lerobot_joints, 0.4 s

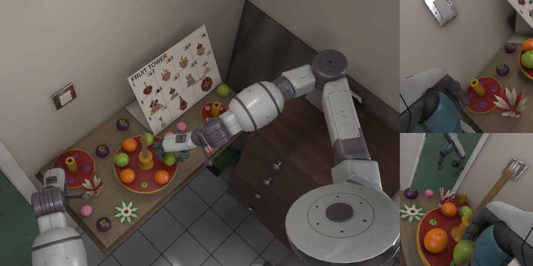R joints 118 45 -110 122 -134 43 -118, 650 -8 154, 10 11 -99, 79 60 15, 44, tips 21 25 153, 30 89 155, 6 90 154. L joints 77 57 -48 93 70 -66 3, 800 361 173, 0 0 -100, -91 41 0, 56, tips 22 -20 153, 30 -96 155, 5 -96 154. Torso joints 491. Base. Camera 193 463 1577, 28 -39 -88, -70 -71 9
{"right_j1.pos": 118.1, "right_j2.pos": 44.6, "right_j3.pos": -110.1, "right_j4.pos": 121.9, "right_j5.pos": -134.3, "right_j6.pos": 43.3, "right_j7.pos": -117.5, "right_grip.pos": 37, "right_thumb_x.pos": 21.5, "right_thumb_y.pos": 25.1, "right_thumb_z.pos": 153.1, "right_index_x.pos": 29.6, "right_index_y.pos": 89.3, "right_index_z.pos": 154.6, "right_middle_x.pos": 5.7, "right_middle_y.pos": 89.6, "right_middle_z.pos": 154.3, "left_j1.pos": 77.1, "left_j2.pos": 56.9, "left_j3.pos": -47.7, "left_j4.pos": 93.1, "left_j5.pos": 70.4, "left_j6.pos": -65.8, "left_j7.pos": 3.3, "left_grip.pos": 47, "left_thumb_x.pos": 21.6, "left_thumb_y.pos": -19.6, "left_thumb_z.pos": 153.2, "left_index_x.pos": 29.9, "left_index_y.pos": -96.0, "left_index_z.pos": 154.8, "left_middle_x.pos": 5.5, "left_middle_y.pos": -95.8, "left_middle_z.pos": 154.2, "t1.pos": 490.9, "forward.pos": 0.0, "left.pos": 0.0, "turn_left.pos": 0.0}

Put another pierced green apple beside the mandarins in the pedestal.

{"right_j1.pos": 115.8, "right_j2.pos": 44.3, "right_j3.pos": -110.9, "right_j4.pos": 121.1, "right_j5.pos": -138.3, "right_j6.pos": 42.5, "right_j7.pos": -115.8, "right_grip.pos": 24, "right_thumb_x.pos": 22.5, "right_thumb_y.pos": 42.0, "right_thumb_z.pos": 150.0, "right_index_x.pos": 29.5, "right_index_y.pos": 78.1, "right_index_z.pos": 152.3, "right_middle_x.pos": 6.1, "right_middle_y.pos": 84.7, "right_middle_z.pos": 153.0, "left_j1.pos": 77.4, "left_j2.pos": 56.9, "left_j3.pos": -47.6, "left_j4.pos": 93.1, "left_j5.pos": 70.5, "left_j6.pos": -66.0, "left_j7.pos": 3.3, "left_grip.pos": 47, "left_thumb_x.pos": 21.7, "left_thumb_y.pos": -20.1, "left_thumb_z.pos": 153.2, "left_index_x.pos": 30.0, "left_index_y.pos": -96.3, "left_index_z.pos": 154.8, "left_middle_x.pos": 5.5, "left_middle_y.pos": -95.2, "left_middle_z.pos": 154.2, "t1.pos": 489.4, "forward.pos": 0.0, "left.pos": -0.1, "turn_left.pos": 0.0}
